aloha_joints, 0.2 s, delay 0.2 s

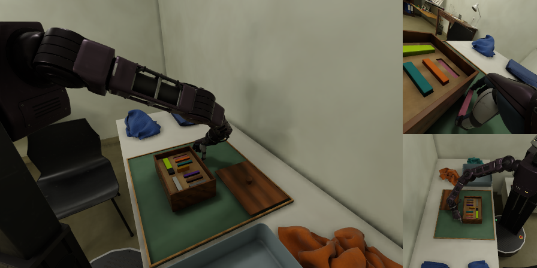R joints 45 54 -84 51 140 -53 -87, 426 -327 37, -20 15 -97, 57 82 0, 39, tips 13 6 105, 13 78 107, 5 37 53, -8 34 48, -18 34 43. Torso joints 787. Base. Camera -273 -538 573, 84 23 -49, 25 -97 -3
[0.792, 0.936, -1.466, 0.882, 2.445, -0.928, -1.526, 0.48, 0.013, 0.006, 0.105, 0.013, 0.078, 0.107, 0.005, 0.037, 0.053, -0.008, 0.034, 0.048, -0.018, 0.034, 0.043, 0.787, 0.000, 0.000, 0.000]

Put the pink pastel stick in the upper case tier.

[0.948, 1.155, -1.473, 1.255, 2.299, -0.955, -1.270, 0.30, 0.014, 0.019, 0.105, 0.013, 0.067, 0.108, 0.005, 0.038, 0.053, -0.009, 0.035, 0.048, -0.018, 0.035, 0.043, 0.787, 0.000, 0.000, 0.001]
